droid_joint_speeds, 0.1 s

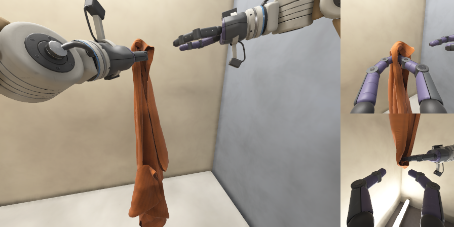R joints 127 40 -61 73 -65 28 8, 468 -150 1700, 50 84 -21, -86 51 1, 50, tips 0 -33 146, 0 33 147. L joints 146 13 -103 103 -38 -39 -114, 495 -31 1674, 87 -48 15, -48 -88 0, 0, tips 0 7 147, 0 -10 148. Torso joints 723. Base. Head -14 18. Camera 106 -25 1636, 92 -23 -32, -25 -97 0

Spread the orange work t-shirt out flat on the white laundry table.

[-0.22, 0.03, 0.06, 0.25, 0.18, -0.30, 0.11, 0.56, 0.000, -0.014, 0.000, 0.000, 0.014, 0.000, -0.15, 0.30, -0.22, 0.00, 0.56, -0.06, -0.50, 1.00, 0.000, 0.000, 0.000, 0.000, 0.000, 0.000, 0.000, 0.000, 0.000, 0.00, 0.00, 0.00]
